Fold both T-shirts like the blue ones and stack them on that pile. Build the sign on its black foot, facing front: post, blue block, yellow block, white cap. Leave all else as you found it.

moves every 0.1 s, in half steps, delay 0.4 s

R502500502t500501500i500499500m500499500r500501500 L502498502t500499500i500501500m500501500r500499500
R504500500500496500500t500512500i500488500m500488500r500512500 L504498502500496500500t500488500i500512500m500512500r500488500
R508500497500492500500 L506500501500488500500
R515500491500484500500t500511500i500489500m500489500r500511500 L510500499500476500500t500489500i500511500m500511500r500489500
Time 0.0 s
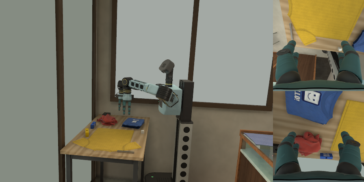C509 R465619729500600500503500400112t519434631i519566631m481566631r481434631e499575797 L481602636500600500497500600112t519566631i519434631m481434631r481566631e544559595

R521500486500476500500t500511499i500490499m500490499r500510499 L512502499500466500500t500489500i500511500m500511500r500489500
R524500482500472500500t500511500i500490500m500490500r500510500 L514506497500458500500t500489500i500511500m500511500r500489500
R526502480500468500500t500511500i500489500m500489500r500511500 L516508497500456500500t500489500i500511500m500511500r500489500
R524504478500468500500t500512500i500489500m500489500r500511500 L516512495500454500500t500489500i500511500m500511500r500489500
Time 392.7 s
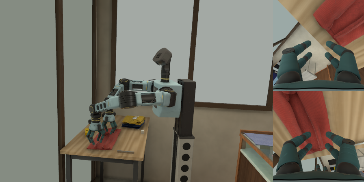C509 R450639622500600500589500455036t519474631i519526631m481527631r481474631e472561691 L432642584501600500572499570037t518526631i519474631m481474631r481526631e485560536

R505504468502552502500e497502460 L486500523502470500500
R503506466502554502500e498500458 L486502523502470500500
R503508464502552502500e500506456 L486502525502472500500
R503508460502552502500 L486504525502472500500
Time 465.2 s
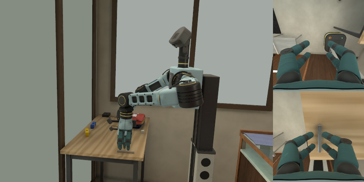C509 R477652587500600500511500599014t518483629i519513628m481514628r481487628e510569650 L485606490500600500507500600045t518530631i519469631m481469631r481531631e548534448

R504508502500500502500
hold
hold
R502500502
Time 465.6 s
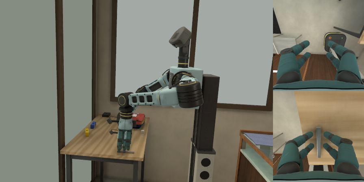C509 R477658587500600500512500599027t518478631i519521631m481521631r481479631e511571648 L485606490500600500507500600045t518530631i519469631m481469631r481531631e548534448

hold
hold
hold
R502500502
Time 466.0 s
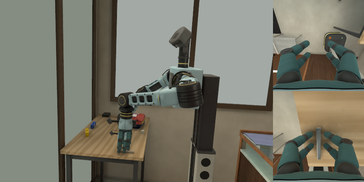C509 R477659588499600500512500599027t518478631i519522631m481522631r481479631e511571649 L485606490500600500507500600045t518530631i519469631m481469631r481531631e548534448

hold
R502502502
R502502500
R502502500
R502502500
R502502502500500498500
R502502502
R502502502
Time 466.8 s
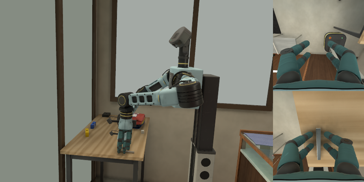C509 R477659587499600500512500599027t518478631i519522631m481522631r481479631e511571648 L485606490500600500507500600045t518530631i519469631m481469631r481531631e548534448

R502502502
R502502502
R502502502
R502504502
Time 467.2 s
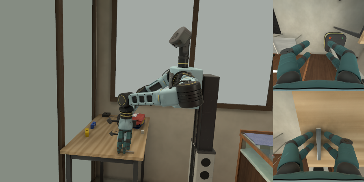C509 R477659587500600500512500599027t518478631i519522631m481522631r481479631e511572648 L485606490500600500507500600045t518530631i519469631m481469631r481531631e548534448

hold
R502500502
Rr500499500
Rt500499500
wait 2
Ri500501500
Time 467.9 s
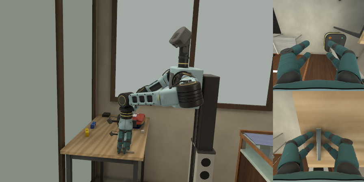C509 R477660587500600500512500599027t518478631i519522631m481522631r481479631e512572648 L485606490500600500507500600045t518530631i519469631m481469631r481531631e547534448

Rt500505500i500495500m500495500r500505500
hold
Rt500505500r500505500
Rt500505500i500495500m500495500r500505500
Rt500505500i500495500m500495500r500505500
Rt500505500i500495500r500505500
R502498502t500505500i500495500m500495500r500505500
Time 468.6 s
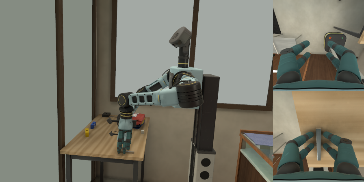C509 R477660587500600500512500599020t518482631i519518631m481518631r481482631e512572648 L485606490500600500507500600045t518530631i519469631m481469631r481531631e548534448

R502500502t500505500i500495500m500495500r500505500
Rt500502499i500496499m500497499r500503499
Rt500512494i500481491m500483491r500518491
R502500502t500520488i500469481m500470481r500531481
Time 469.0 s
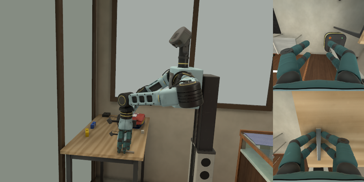C509 R477660587500600500512500599010t518487631i519513631m481514631r481487631e512572648 L485606490500600500507500600045t518530631i519469631m481469631r481531631e548534448

Rt500524485i500464474m500465475r500536475
Ri500464475m500466477r500535476
Rt500523487
hold
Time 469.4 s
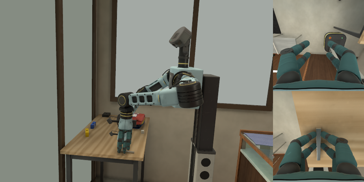C509 R477660588500600500512500599006t518489631i519512631m481512631r481489631e512572648 L485606490500600500507500600045t518530631i519469631m481469631r481531631e547534448

R502500502
hold
R502502502
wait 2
R502498500
R502494500
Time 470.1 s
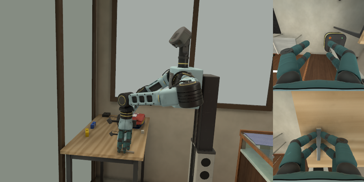C509 R477660588500600500512500599005t518490630i519511631m481511630r481489630e512572648 L485606490500600500507500600045t518530631i519469631m481469631r481531631e548534448

R502486500
R502480502
R502474504
R502468504
R502458504
R502448504
R499436510
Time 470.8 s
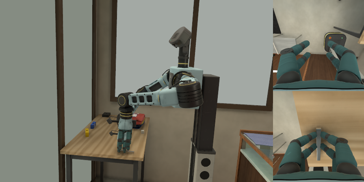C509 R477658587500600500512500599005t518490630i519511631m481511630r481489630e511571649 L485606490500600500507500600045t518530631i519469631m481469631r481531631e548534448

R499428514t500522488
R496418518e489462531
R494410522e489458533
R494410526e491456535
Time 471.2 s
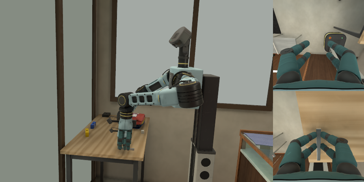C509 R477652588500600500512500599005t518490630i519511631m481511630r481489630e511568652 L485606490500600500507500600045t518530631i519469631m481469631r481531631e548534448

R494414528
R493424530
R494434528
R496456520
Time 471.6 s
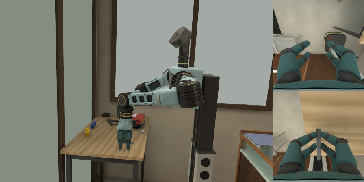C509 R476639590500600500512500599005t518490630i519511631m481511630r481489630e509563657 L485606490500600500507500600045t518530631i519469631m481469631r481531631e548534448

R499474512
hold
hold
hold
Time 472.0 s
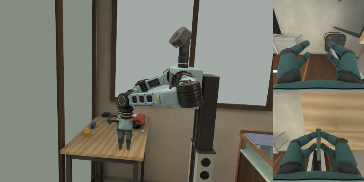C509 R475628595500600500512500599005t518490630i519511631m481511630r481489630e509558662 L485606490500600500507500600045t518530631i519469631m481469631r481531631e548534448

hold
R498504498494496501500
R493508493486494505500
R485510489475490508500
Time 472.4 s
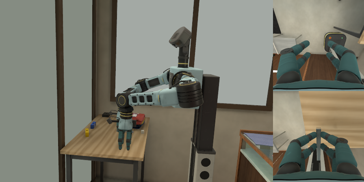C509 R474626595500600500512500599005t518490630i519511631m481511630r481489630e509557663 L485606490500600500507500600045t518530631i519469631m481469631r481531631e548534448

R477512486467488509500
R469510485463484511500
R465510489461484513500
R460506495460486517500
R458504500462488519500
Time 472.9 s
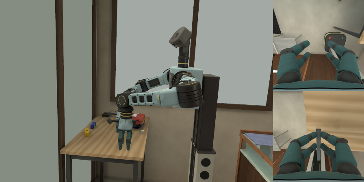C509 R472627593498599490507510599005t518490630i519511631m481511630r481489630e511559665 L485606490500600500507500600045t518530631i519469631m481469631r481531631e548534448

R451498506464490525500e526508530
R449494512465492529500
R442488517467494533500
R440484521469496533500
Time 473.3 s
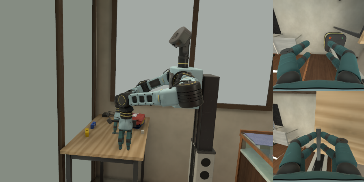C509 R466628591493595470498530595005t518490630i519511631m481511630r481489630e515561669 L485606490500600500507500600045t518530631i519469631m481469631r481531631e548534448

R438482525471496536500
R437480527475498538500
R437478537480502540500t500521489i500464474m500466476r500535475
R438476543484506543500
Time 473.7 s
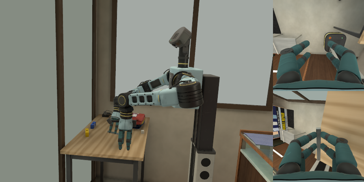C509 R457627592481586453489546588005t518490630i519511631m481511630r481489630e519562673 L485606490500600500507500600045t518530631i519469631m481469631r481531631e548534448

R437474555488508543500
R439470561488508543500
R440468567490510543500e524498522
R442468571490510543500e524498520
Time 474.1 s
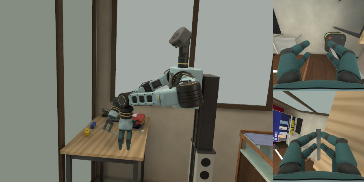C509 R447624596465574443478553582005t518490630i519511631m481511630r481490630e523564676 L485606490500600500507500600045t518530631i519469631m481469631r481531631e548534448

R445468576496512544500e522496520
R447466580500516544500
R451464582504518543500
R452464586507520541500
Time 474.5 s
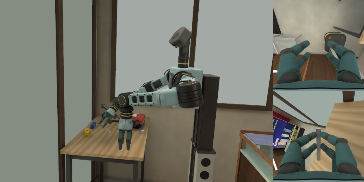C509 R436619606447561441470552580005t518490630i519511631m481511630r481490630e527564680 L485605490500600500507500600045t518530631i519469631m481469631r481531631e548534448

R456464591509520541500
R462464595509520541500
R470462596509520541500
R478462596511520539500
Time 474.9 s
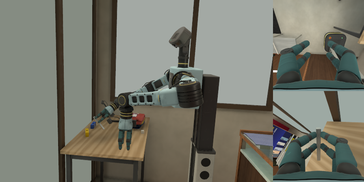C509 R427614618430547447466544583005t518490630i519511631m481511630r481490630e530564683 L485606490500600500507500600045t518530631i519469631m481469631r481531631e548534448

R484462597513522537500
R489462599517524536500
R493462602519526534500
R495464604521528532500
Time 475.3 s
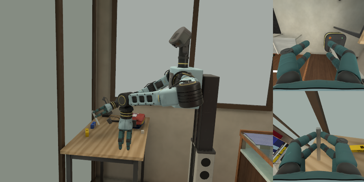C509 R421608632416533456467533588005t518490630i519511631m481511630r481490630e535567684 L485605490500600500507500600045t518530631i519469631m481469631r481531631e548534448

R497464608522530530500
R497464608522530530500
R497466602520528530500
R498468594518524528500
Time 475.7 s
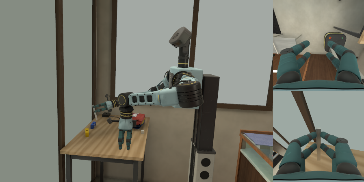C509 R419602647407520469473519594005t518490630i519511631m481511630r481490630e543575682 L485605490500600500507500600045t518530631i519469631m481469631r481531631e548534448

R499474576514520523500
R501478560511516517500
R503486538507510511500
R502490520503506506500
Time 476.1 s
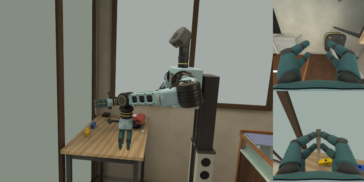C509 R418596664401507485485506599005t518490630i519511631m481511630r481490630e548581679 L485605490500600500507500600045t518530631i519469631m481469631r481531631e548534448

hold
hold
hold
hold
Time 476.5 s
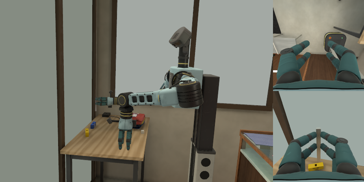C509 R418593672400501491491500600005t518490630i519511631m481511630r481490630e549582678 L485605490500600500507500600045t518530631i519469631m481469631r481531631e548534448

hold
hold
R502498498
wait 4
B501495499
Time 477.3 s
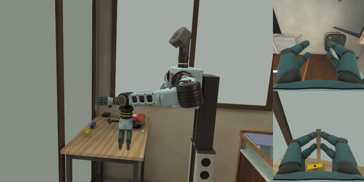C509 R417593672400500492492500600005t518490630i519511631m481511630r481490630e548582677 L485605490500600500507500600045t518530631i519469631m481469631r481531631e548534448

B504487496
B507476494
B509467491
B511458489
B513451487
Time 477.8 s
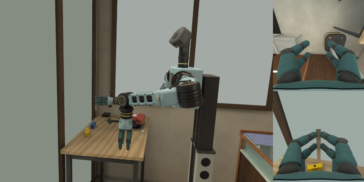C509 R418593673400500492492500600005t518490630i519511631m481511630r481490630e548583679 L485606492499600501507499600045t518530631i519469631m481469631r481531631e547534450

B515444485
B516439484
B516435483
B517433482
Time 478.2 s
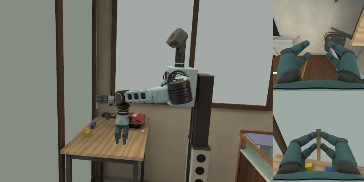C509 R417593696400500495495500600005t518490630i519511631m481511630r481490630e548582697 L479606513500600500510500599045t518530631i519469631m481469631r481531631e539534468

Rt500520490 B517432482
B518433482
B517436483
B516439484
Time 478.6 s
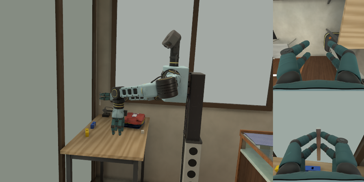C509 R419593731400500500500500600005t518490630i519511631m481511630r481490630e550582726 L471606545500600500515500599045t518530631i519469631m481469631r481531631e529534497

B514444485
B513450487
B511458489
B509467491
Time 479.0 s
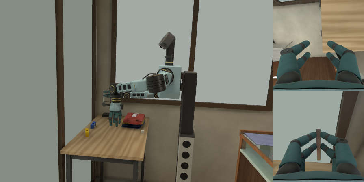C509 R421593768400500505505500600005t518489630i519511630m481511630r481490630e552582755 L464605579500600500520500598045t518530631i519469631m481469631r481531631e520534528

B507476493
B504486496
hold
hold
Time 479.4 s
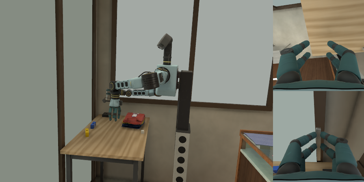C509 R425594792400500509509500600005t518489630i519511630m481511630r481490630e555583774 L461605602500600500523500597045t518530631i519469631m481469631r481531631e516534548

B500500500
R502504498 L502504498
R502518504e498516502 L502516504e496516502
R502536504e498534502 L502532504e498534502
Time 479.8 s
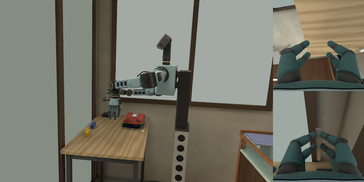C509 R426593796400500509509500600005t518489630i519511630m481511630r481490630e556583778 L460605605500600500524500597045t518530631i519469631m481469631r481531631e515534552

R502552502e498550500 L502550502e498550502
R502564498e496556500 L502566498e496556502
R502564498e496558500 L502568498e496558502
R502564498e496558500 L502566498e496558502
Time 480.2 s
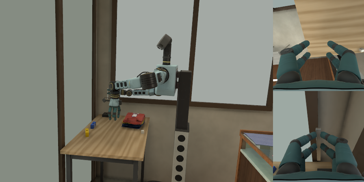C509 R426595796400500510510500600005t518489630i519511630m481511630r481490630e555584778 L460608605500600500524500597045t518530631i519469631m481469631r481531631e514536553

R502558500e498558500 L502560500e498558502
R502556500e498558500 L502556500e498558500
R502554500e498558500 L502554500e498558500
R502554500e498558500 L502556500e498558500
